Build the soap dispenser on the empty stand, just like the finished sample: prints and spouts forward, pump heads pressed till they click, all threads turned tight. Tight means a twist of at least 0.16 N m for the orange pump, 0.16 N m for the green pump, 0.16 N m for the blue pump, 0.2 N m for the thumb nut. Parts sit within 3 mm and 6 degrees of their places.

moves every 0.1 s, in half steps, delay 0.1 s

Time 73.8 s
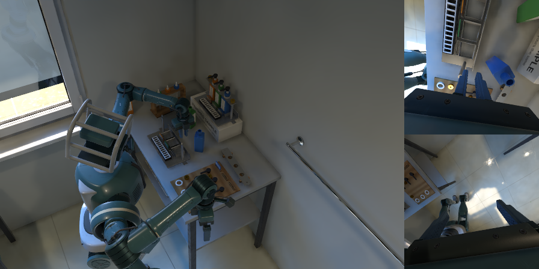C546 R503791428500600500515500401110e445756385 L484868604500600500588500548018e413809627

L603520446
L601530448
L599538448500502498500
L596546450
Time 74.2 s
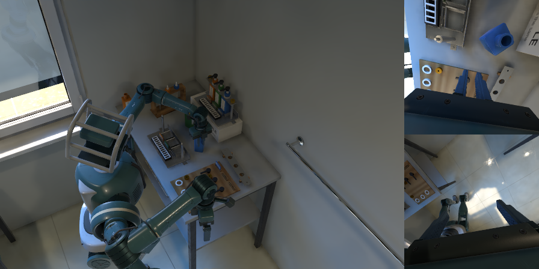C546 R503791428500600500515500401110e445757385 L504873594500600500588500548018e432807622

L592552453
L578556460
L559554470
L536544482
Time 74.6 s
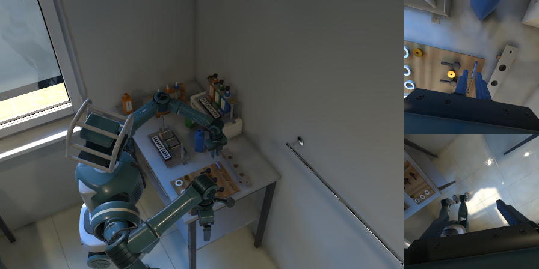C546 R503791428500600500515500401110e445757385 L524885583500600500588500548018e455813609

L517532492
L506520499
L500512500
L500506500
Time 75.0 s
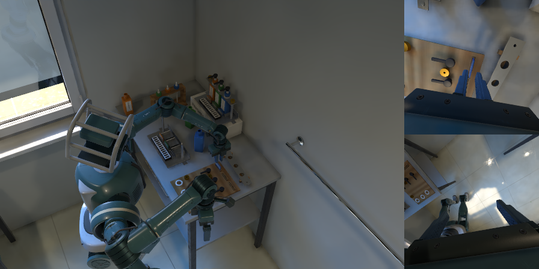C546 R503791428500600500515500401110e445757385 L526890582500600500588500547018e457816607

hold
hold
hold
hold
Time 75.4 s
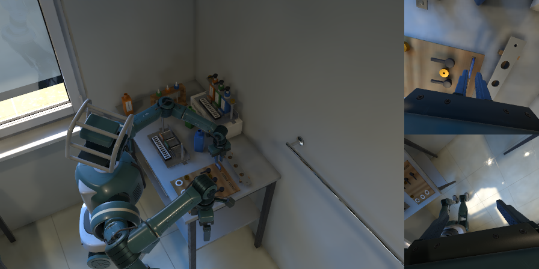C546 R503791428500600500515500401110e445757385 L526890582501600500588499547018e457816607

L498522500
L498540500
L500540500
L500528502
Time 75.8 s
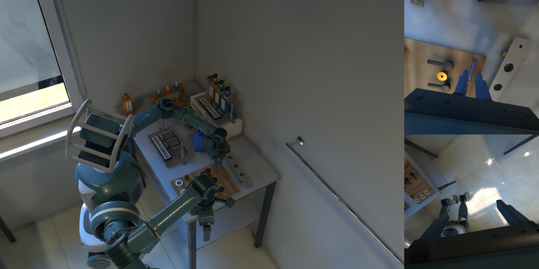C546 R503791428500600500515500401110e445757385 L526896582500600500588500547018e458818606

L500514500
L500504500
hold
L500500500500500500482
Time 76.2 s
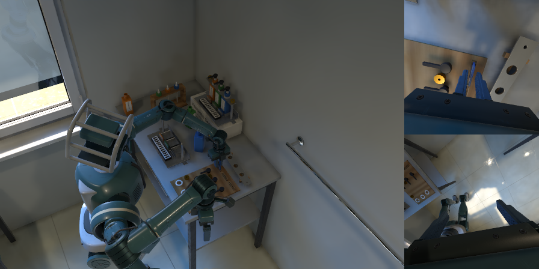C546 R503791428500600500515500401110e445757385 L526898582501600500588500547018e458820605

hold
hold
hold
hold
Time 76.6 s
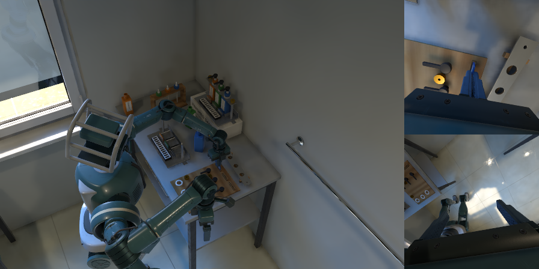C546 R503791428500600500515500401110e445757385 L526898582501600500588500547003e458820605

hold
L500472500
L496446500e493468511
L476444504
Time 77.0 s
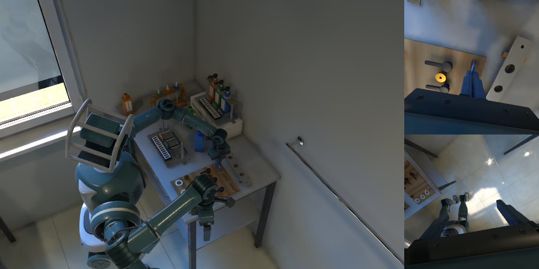C546 R503791428500600500515500401110e445757385 L526894582501600500588499547003e458819606

L449458509
L416472502
L395482490
L384490481
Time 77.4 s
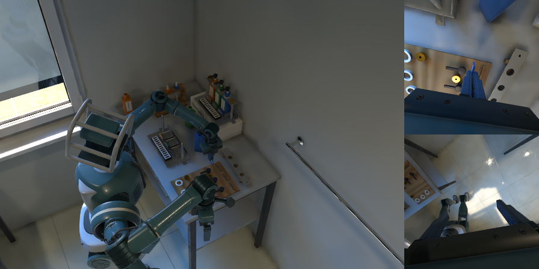C546 R503791428500600500515500401110e445757385 L512886583501600500588499547003e449813614

L383494477
L381498480
L380502490498498502500
L385508515
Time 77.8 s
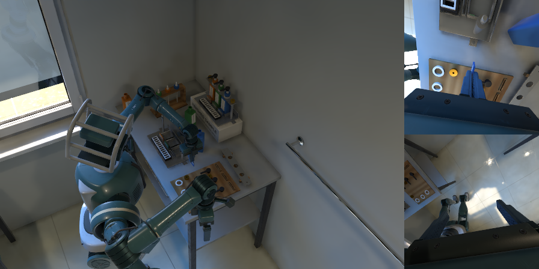C546 R503791428500600501515500401110e445757385 L487885578501600500588499547003e431812623

L396512544
L417514573
L439516592
L461520592
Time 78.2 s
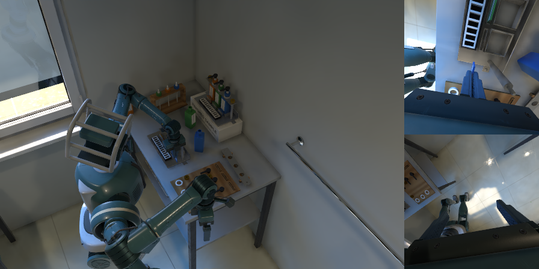C546 R503791428500600501515500401110e445757385 L466888590501600499588500548003e407813627

L478520581502498500500
L489518555
L497516530
L499512512
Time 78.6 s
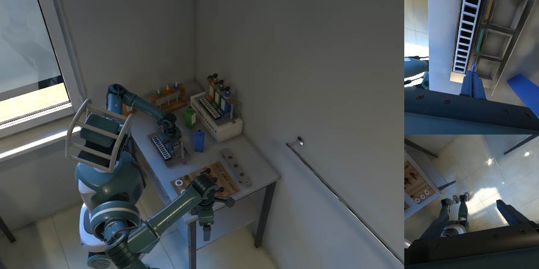C546 R503791428500600501515500401110e445757385 L462892605501600500587499549003e394812627

L500510502
hold
L500502500
hold
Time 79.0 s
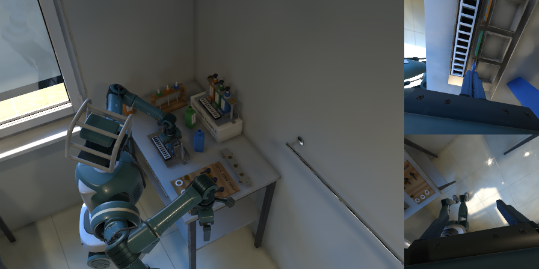C546 R503791428500600500515500401110e445757385 L462894606501600500587499549003e394813627

hold
hold
L500502500
L500506500
